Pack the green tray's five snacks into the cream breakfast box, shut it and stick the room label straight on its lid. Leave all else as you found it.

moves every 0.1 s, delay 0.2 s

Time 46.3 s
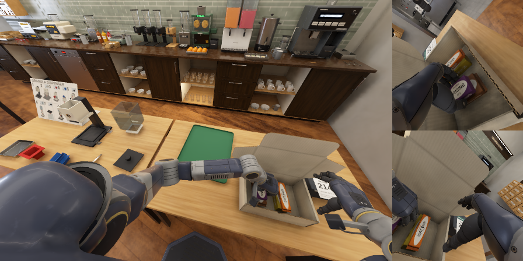C546 R607617291511594533530466589096t515488623i521606624m504606625r487607622l472604602e552634223 L575655306504599517403499524041t515483624i521427625m504427625r488427622l472431609e472614310

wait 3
L498499500
Lt501481496i499509498
hold
hold
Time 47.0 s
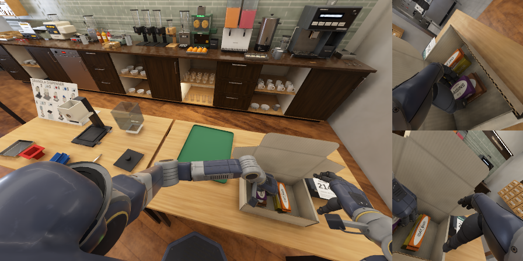C546 R607617291511594533530466589096t515488623i521606624m504606625r487607622l472604602e552634223 L575656306504599517403500524041t515483624i521427625m504427625r488427622l472431609e471614309

Lt500490499i500505500m500503500r500501500
L499499500t499500500i501500500m500501500r500499500
Lt500502500i500499500m500499500r500498500l500498500
Lt500503500i500498500m500497500r500497500l500497500
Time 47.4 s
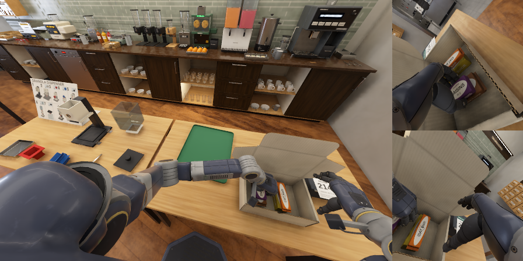C546 R607617291511594533530466589096t515488623i521606624m504606625r487607622l472604602e552634223 L575656306504599517403500524041t515483624i521426625m504427626r488427622l472431609e471614309

Lt500503500i500496500m500496500r500496500l500495500
L499498499t500506500i500493500m500492500r500492500l500488500
L499497499t500504500r500493500l501490500
L499495499t500502500i500496500l501493500
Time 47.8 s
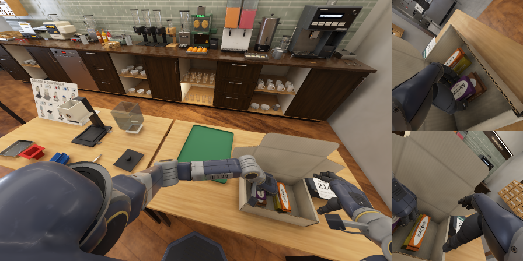C546 R607617291511594533530466589096t515488623i521606624m504606625r487607622l472604602e552634223 L575656307504599517403500524047t515486624i521424626m504424626r488424622l472428609e471614309

L499484499l500495500
L499472500
L498460500
L495455500500502500500
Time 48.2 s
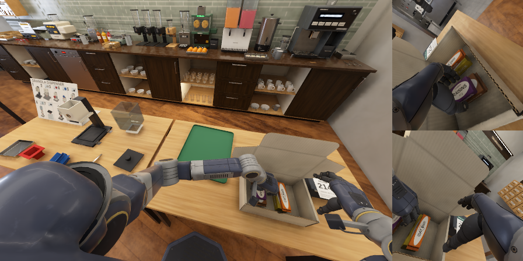C546 R607617291511594533530466589096t515488623i521606624m504606625r487607622l472604602e552634223 L574650307504598517403500524057t515490624i521418625m504417626r488417622l473415610e472613311

L483465503500507500500
L469479506500512500500e478496510
L460490509500515500500e468501506
L455496511500518500500e464504501
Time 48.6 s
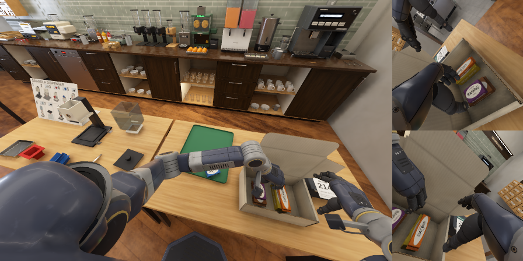C546 R607617291511594533530466589096t515488623i521606624m504606625r487607622l472604602e551634223 L571636307505598517404500529057t515490624i521417625m504417626r488417622l473414610e471609315

L454500511499519500500e465505498
L456503512499519501500
L459506515500519501500
L462508517500519500500
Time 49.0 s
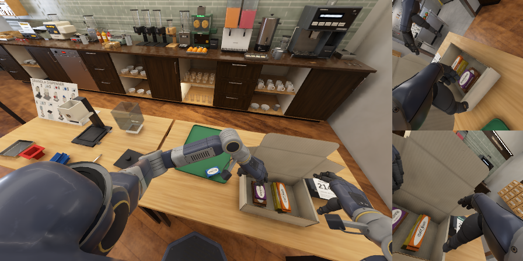C546 R607617291511594533530466589096t515488623i521606624m504606625r487607622l472604602e552634222 L551633313510598515417500555057t515490624i521417625m504417626r488417622l473414610e454611316

L466512520499519500500
L469515523499519501500
L471518525500519501500
L473519526500518500500
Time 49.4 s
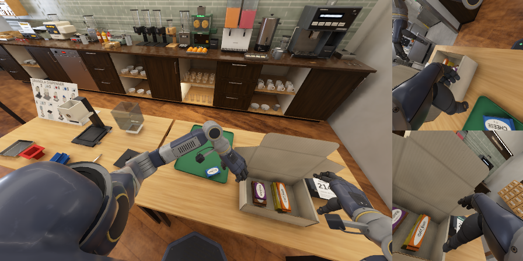C546 R607617291511594533530466589096t515488623i521606624m504606625r487607622l472604602e552634223 L535637321514598511436501577057t515490624i521417625m504417626r488417622l473414610e446611315

L476521526500517500500e497489509
L479524523501516501500
L486530515501510501500
L493534506500505500500
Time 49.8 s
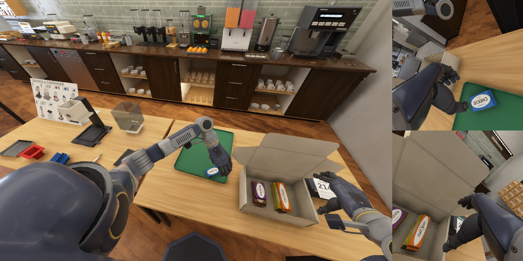C546 R607617291511594533530466589096t515488623i521606624m504606625r487607622l472604602e552634222 L525645331516598507456501590057t515490624i521417625m504417626r488417622l473414610e444608317

L497523501
hold
hold
L500499499
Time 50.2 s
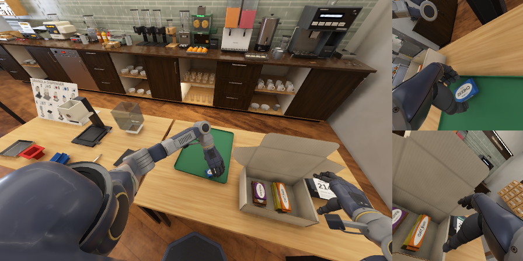C546 R607617291511594533530466589096t515488623i521606624m504606625r487607622l472604602e552634222 L521657336517598505466501594057t515490624i521417625m504417626r488417622l473414610e445609316

hold
hold
L500499499
L501499499
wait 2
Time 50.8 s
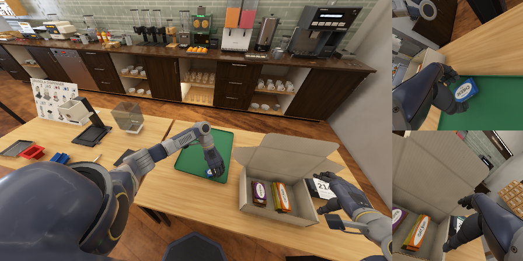C546 R607617291511594533530466589096t515488623i521606624m504606625r487607622l472604602e552634222 L522657336517598506466500594057t515490624i521417625m504417626r488417622l473414610e446609317

hold
L499510501
L498518502
L498513501
L499504500
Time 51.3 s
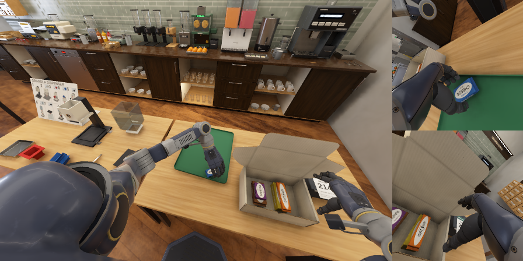C546 R607617291511594533530466589096t515488623i521606624m504606625r487607622l472604602e552634222 L522659336517598506466500594057t515490624i521417625m504417626r488417622l473414610e446609316

hold
hold
L500499498t500491500i500508500m500509500r500508500l500507500
L501499497t500487500i500512500m500513499r500512500l500511500
Lt500496500i500504500m500504500r500506500l500507499
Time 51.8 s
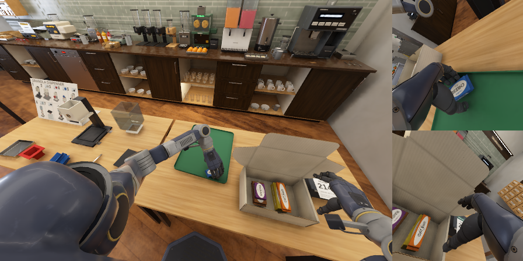C546 R607617291511594533530466589096t515488623i521606624m504606625r487607622l472604602e552634222 L521663336517598506466500594057t515490624i521417625m504417626r488417622l473414610e446610316

Lt500494499i500503499m500502499r500505500l500506499
Lt501486497i500506499m500502499r500504500l500504500
Lt502478495i499511498m500506498r500503500l500503500
Li499511498m500506498r500504499l500502500
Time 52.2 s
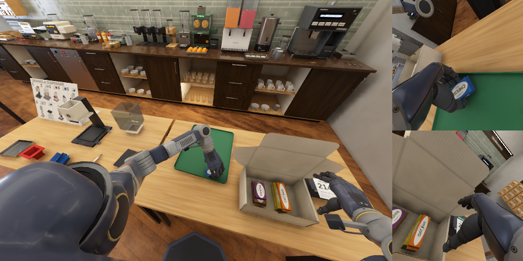C546 R607617291511594533530466589096t515488623i521606624m504606625r487607622l472604602e552634222 L522663336517598506466500594041t515482624i521425625m504425626r488426622l473425609e446610316

L500498499t501480495i500513497m500507498l500502500
L500491499l500502500
L499481499m500507499
L499468499t500480495i499512498e496490509
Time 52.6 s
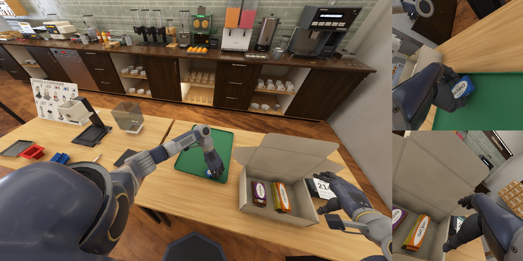C546 R607617291511594533530466589096t515488623i521606624m504606625r487607622l472604602e552634222 L522663336517598506466500594037t516478624i521426625m504426625r488429622l472428609e446610316

L499460499
L500473499
L500491499500501500500
L500499499
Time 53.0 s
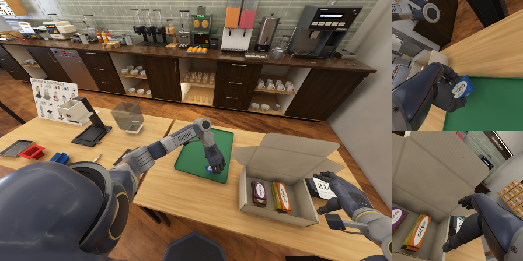C546 R607617291511594533530466589096t515488623i521606624m504606625r487607622l472604602e552634222 L522650336517598506466500594037t515478624i521426625m504426626r488430621l472430609e445606318

hold
L501498497500499500500
L509490488500492500500
L518481478500486500500
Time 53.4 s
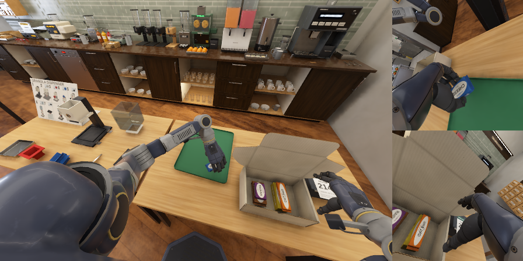C546 R607617291511594533530466589096t515488623i521606624m504606625r487607622l472604602e552634222 L522648336517598506467500594037t515478624i521426625m504426626r488431621l472430609e445606319

L522477473500483500500
L523477473500482500500
L524479474500483500500e505503498
L526481476500483500500e508500501
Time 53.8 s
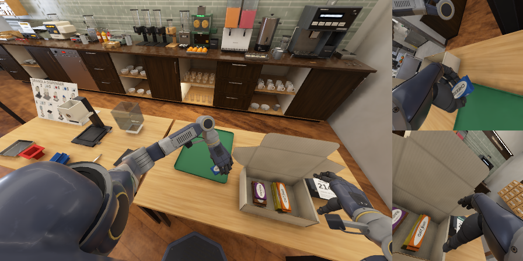C546 R607617291511594533530466589096t515488623i521606624m504606625r487607622l472604602e552634222 L528641328515599509450500587037t515478624i521426625m504426626r488431621l472430609e445608317

L528485478500483499500e512501501
L530488480500483499500e516501502
L533490482500483500500e521499503
L536493484500482500500e525497504
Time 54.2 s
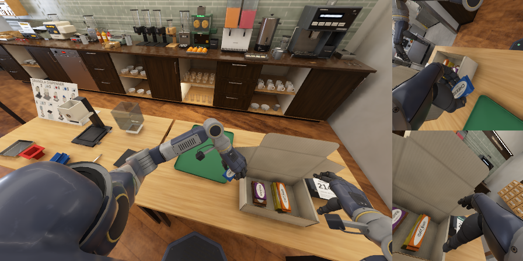C546 R607617291511594533530466589096t515488623i521606624m504606625r487607622l472604602e552634222 L540633318512598512429500571037t515478624i521426625m504426626r488431621l472430609e449609317

L538497487500482499500e528496503
L540499488500483499500
L541500489500483500500
L540504490500484500500
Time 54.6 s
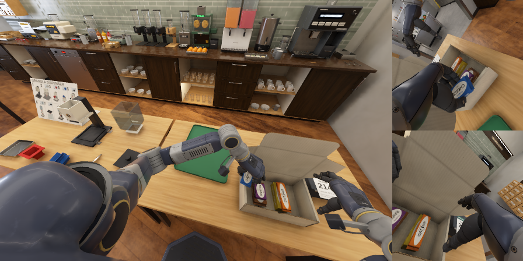C546 R607617291511594533530466589096t515488623i521606624m504606625r487607622l472604602e552634223 L556630311508599515413500549037t515478624i521426625m504426626r488431621l472430609e459608318

L530515493501487499500
L519526495501491499500
L508537498
L501541500e494513489
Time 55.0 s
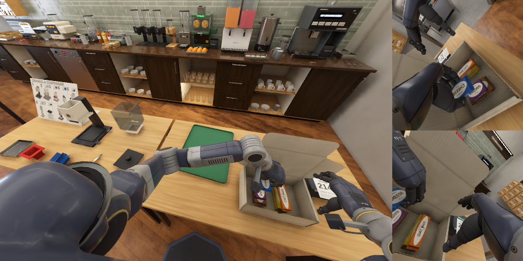C546 R607617291511594533530466589096t515488623i521606624m504606625r487607622l472604602e552634223 L572633307504599516404500528037t515478624i521426625m504426626r488431621l472430609e473606317

L498532500e493509493
L498518500t500481495m500508497r500500501
L498508500
hold
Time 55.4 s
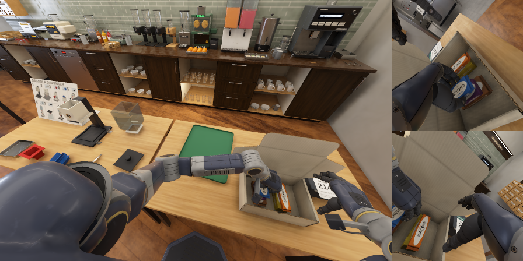C546 R607617291511594533530466589096t515488623i521606624m504606625r487607622l472604602e552634223 L575648306504598517403500525037t515478624i521426625m504426626r488431621l472430609e472611312

hold
hold
Lt500485497i500509498m500506498
L498500499t500495499i500503499m500502499
Lt500501500i500499500m500499500r500499500l500499500
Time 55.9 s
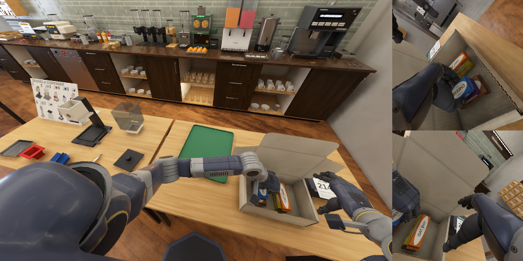C545 R607617291511594533530466589096t515488623i521606624m504606625r487607622l472604602e552634223 L575650307505598517403501524037t515478624i521426625m504427625r488431621l472430609e472612312

Lt500502500i500498500m500498500r500498500l500497500
Lt500503500i500497500m500497500r500496500l500496500
L499499500t500504500i500496500m500496500r500495500l500495500
L499498500t500508500i500493500m500493500r500487500l500488500
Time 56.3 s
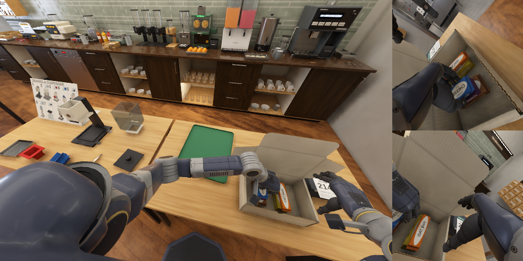C546 R607617291511594533530466589096t515488623i521606624m504606625r487607622l472604602e552634223 L575650307505598517403500525040t515480624i521425625m504425626r488430621l472429609e472612312

L500495499r500489500l500489500
L500488499
L499480499
L498470499499499500500
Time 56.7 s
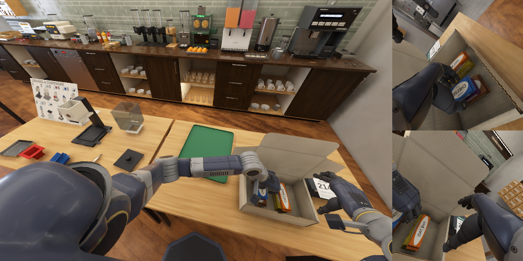C546 R607617291511594533530466589096t515488623i521606624m504606625r487607622l472604602e552634223 L575649307504598517403500525054t515487624i521418625m504418626r488419621l472417609e472612312

L495463500498499499500
L486467501495498497500
L476474503491496495500
L469480503488494494500
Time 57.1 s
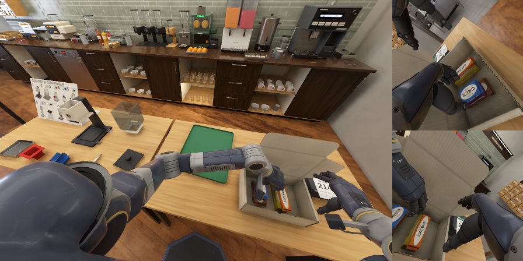C546 R607617291511594533530466589096t515488623i521606624m504606625r487607622l472604602e552634223 L573635307506599515403502523056t515489624i521417625m504417625r488417621l472415609e471609315

L469484503488494494500e469514491
L481491501492496496500e481507494
L494498500497499499500
hold
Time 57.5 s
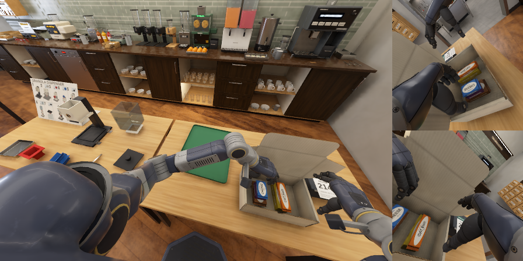C546 R607617291511594533530466589096t515488623i521606624m504606625r487607622l472604602e552634223 L563628307513599501402513515056t515489624i521417625m504417625r488417621l472415609e461614313

L500500499
hold
B497495502
B491487504
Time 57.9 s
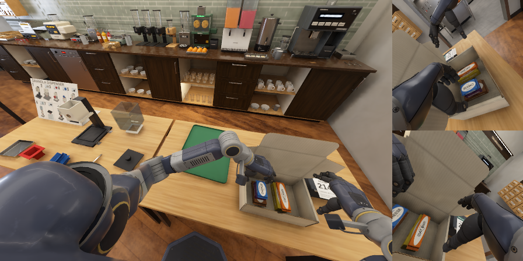C546 R607617291511594533530466589096t515488623i521606624m504606625r487607622l472604602e551634222 L561627307514599498402514514056t515489624i521417625m504417625r488417621l472415609e459614312

B485478507
B481470510
B476462513
B472455515
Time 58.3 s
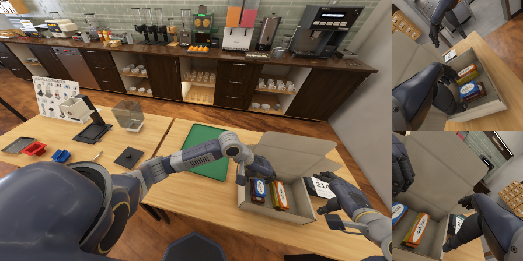C546 R607617290511594532530466589096t515488623i521606624m504606625r487607622l472604602e553634221 L562627307514599498402514514056t515489624i521417625m504417625r488417621l472415609e461614310

B469451517
B466448518
B465445519
B465444519
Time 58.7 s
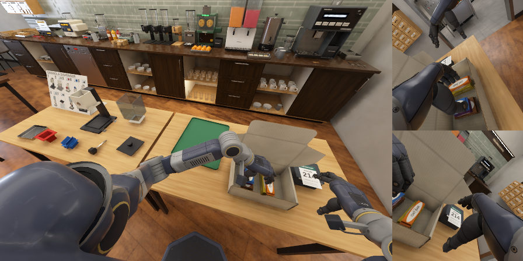C546 R607617290511594533530466589096t515488623i521606624m504606625r487607622l472604602e552634222 L561627307514599498402514514056t515489624i521417625m504417625r488417621l472415609e460614312

B466446518
B467449517
B470453516
B473458515
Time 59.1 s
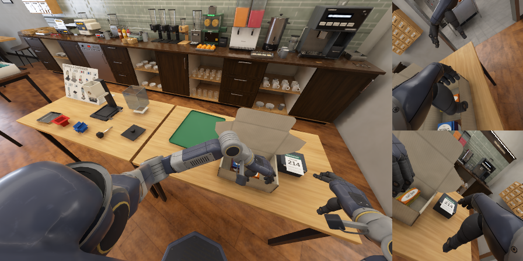C545 R607617291511594533530466589096t515488623i521606624m504606625r487607622l472604602e551634223 L561627307514599498402514514056t515489624i521417625m504417625r488417621l472415609e459614313

B478465512
B482473509
B488481507
B494490504
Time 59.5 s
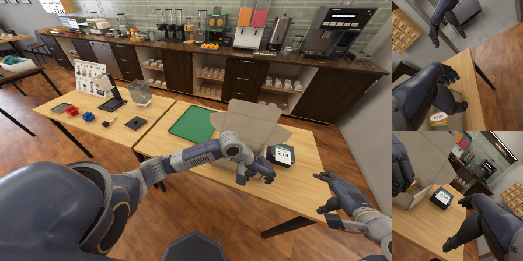C545 R606617291510594533530465589096t515488623i521606624m504606625r487607622l472604602e552634222 L561627308514599498402514514056t515489624i521417625m504417625r488417621l472415609e460614312

hold
hold
hold
hold
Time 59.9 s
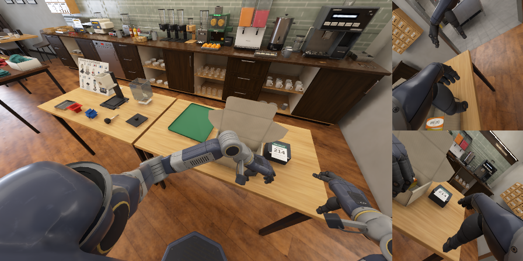C545 R606617291510594533530466589096t515488623i521606624m504606625r487607622l472604602e551634223 L561627308514599498402514514056t515489624i521417625m504417625r488417621l472415609e459614313

hold
hold
hold
hold
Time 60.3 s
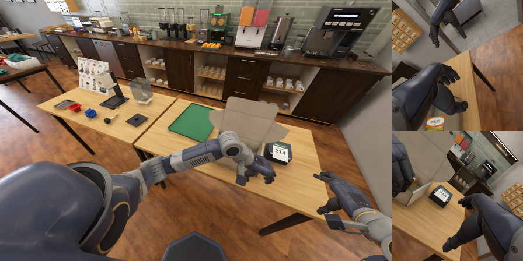C546 R607617291511594533530466589096t515488623i521606624m504606625r487607622l472604602e552634222 L561627307514599498402514514056t515489624i521417625m504417625r488417621l472415609e460614312

R501499507503502502500t500504501i500496501m500496500r500496500l500497502 L496491510502493496500t500504500i500497500m500497500r500497500l500497500
R504499515506505505500t500512501i500488501m500488500r500488500l500491505 L494483519504487493500t500512500i500489500m500488500r500489500l501492499
R505499518507506505500t500510501i500487501m500488500r500488500 L493480522505485491500t501519500i500481500m500481500r500481500l500487496
R505499518508506505500t500513500i500489500m500488500r500488500l501491504 L493481522505485491500t501519499i500484500m500481500r500481500l500487495
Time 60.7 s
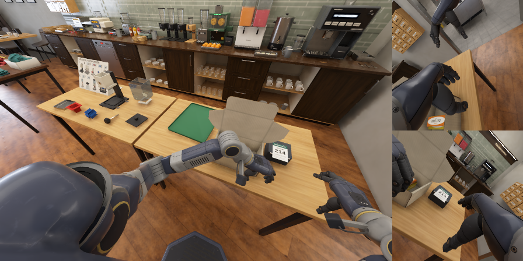C546 R607617292510593534532465588096t515489623i521605625m504605625r487606622l472604603e552634222 L561626309516599500402516510058t515489624i521416625m504417625r488416621l472414609e459615312

R505499517508505505500t500511500i500490500m500488500r500489500l501490503 L493481522505485492500l499489495
R505499517507505505500t500505500i500498500m500499500r500494500l501494502 L494481522505484492500t500505499i500496499r500495500
R505499517507506505500t500503500i500499500m500498500r500498500l500495501 L494481521505484491500
R505499517507506506500t500504500i500499500m500499500r500498500 L494481521505485491500
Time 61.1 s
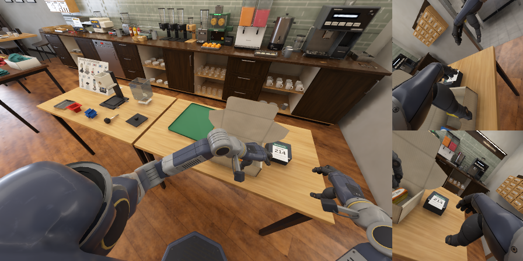C546 R610617301505590544542458581069t515505624i521589626m504589625r488590622l473591608e552634223 L559617320528595512405529489096t515511623i521398625m504395626r488395622l472399604e455618308

R505499517508505506500t500513500i500493500m500494500 L494481522505485492500
R505499518508506505500t500501500i500500499m500499500 L494481522505485492500
R505499518507506505500t500508500i500495500m500496500 L494481521505485492500
R505499517507505505500t500495500i500501500m500499500 L494481521505484492500
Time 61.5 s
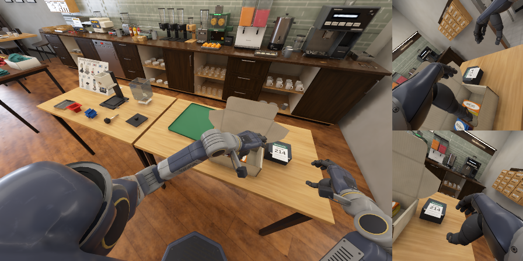C546 R612617309501585553552454572060t515511625i521585626m504586625r488586622l473586609e553634224 L557609331535590526415543470096t515512623i521394624m504394626r488393622l472396602e454621304

R505499517507506505500 L495482521505484491500
R504499517508506505500 L495481522506485491500
R504499517508505505500 L495481521506485492500
R505499518507505505500 L495481522505484492500e508498503
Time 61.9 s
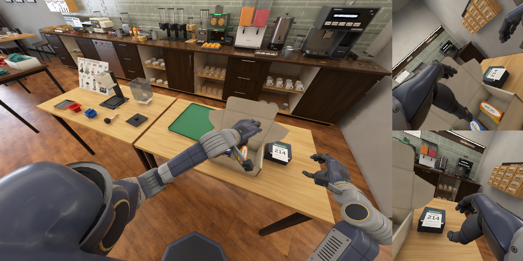C546 R615616318500579562562452562057t515512625i521584625m504584625r488585622l473586609e554634225 L555600341539582541431556454096t515512623i521394624m504394626r488393622l472396602e456622302

R505499518507506505500 L495482522505485492500
R505500517507506505500 L495482522505485491500
R504500517507506505500 L496482522505485491500
R504499517507506505500 L498483523505486492500
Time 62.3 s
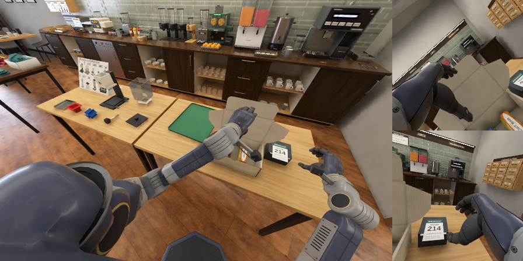C546 R617616326499571570571451551060t515510625i521584625m504584625r488585622l473586609e554634227 L553592352537574556450567445096t515512623i521394624m504394626r488393622l472396602e460622302

R504499517507505505500 L506490526504489494500
R505499518508505506500 L514496531503492496500
R505500518508506506500 L522503535
R505500516506506505500 L526507534501499499500e515483517
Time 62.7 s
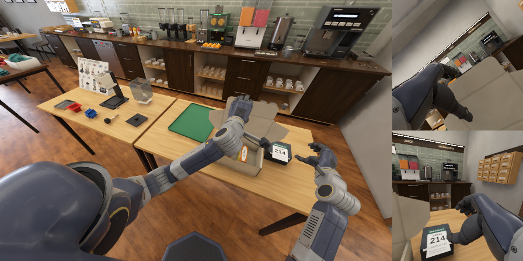C546 R619616335500563577579452539060t515510625i521584625m504584625r488585622l473586609e555633231 L553585364533566568471575441096t515512623i521394624m504394626r488393622l472396602e466619305

R502499509504503503500 L517505521
L505501506500500500500
R499498498
hold
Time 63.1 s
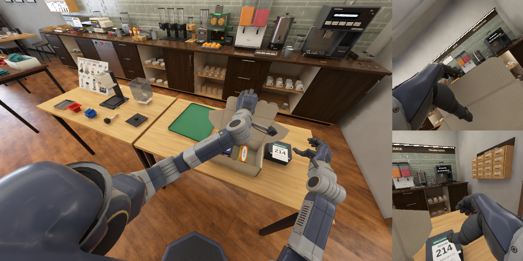C546 R621616341501556583585455529060t515510625i521584625m504584625r488585622l473586609e556632234 L562587377531564570474577441096t515512623i521394624m504394626r488393622l472396602e472613310

hold
hold
L499501500
L498501500
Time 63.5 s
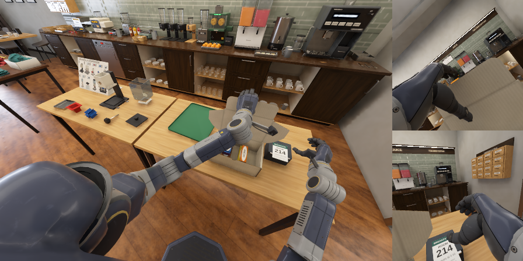C546 R621615342501556583585455529060t515510625i521584625m504584625r488585622l473586609e556632235 L563587377531564570474577441096t515512623i521394624m504394626r488393622l472396602e472613311

hold
hold
hold
L499510498
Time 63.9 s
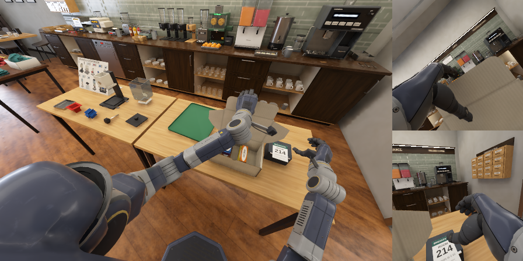C546 R621615342501556583584455529060t515510625i521584625m504584625r488585622l473586609e556632234 L562587377531564570474577441096t515512623i521394624m504394626r488393622l472396602e472613310

L498520496501500499500
L495519490507500497500
L492512483513499495500
L491512482515499494500
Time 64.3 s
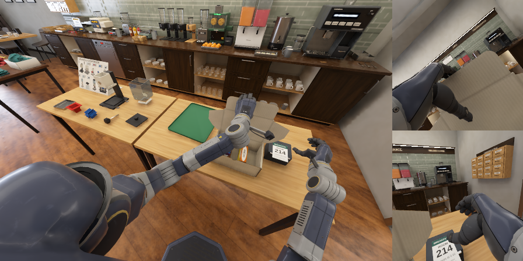C546 R621615341501556583585455529060t515510625i521584625m504584625r488585622l473586609e556632234 L562592376532562571475578443096t515512623i521393624m504394626r488393622l472396602e471616308

L493513486515500493500i500504502
L496515492515500493500i500506502
L498518495514500494500i500508503
L496519491509501496500i500510504
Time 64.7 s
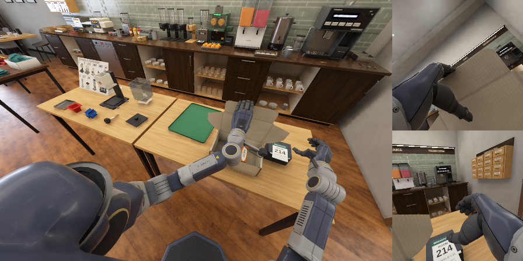C545 R621615342501556583584455529060t515510625i521584625m504584625r488585622l473586609e556632235 L559596370537541584484591463096t515512623i521388622m504394626r488393622l472396602e464624298

L494520486504501499500i500512505
L493520485i499515506
L493521485497501501500i499517506r500503501
L493523486495503502500i499519507r500504501
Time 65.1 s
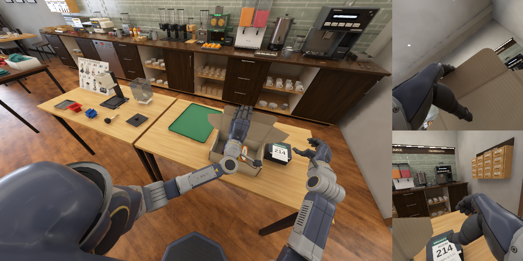C545 R622615342501556583584455529060t515510625i521584625m504584625r488585622l473586609e556632236 L557600364540526588490597477096t515512623i521385620m504394626r487390621l472396602e460628291

L494525489494504503500i500520507r500504501
L493522490494505504500i500514504r500501500
L492520490494506504500r500499500
L492519492492507504500i500505501
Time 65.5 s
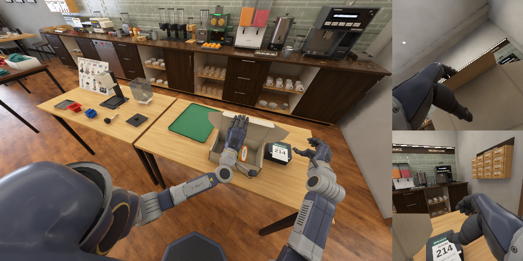C546 R622615342501556583584455529060t515510625i521584625m504584625r488585622l473586609e556632235 L554609358544533584485594471096t515512623i521401626m504394626r487394622l472396602e454632280

L493519495490507506500i500502501
L494518500489507507500i500502501
L496516504488507508500i500502501
L497512507488506508500i500501501e496498510
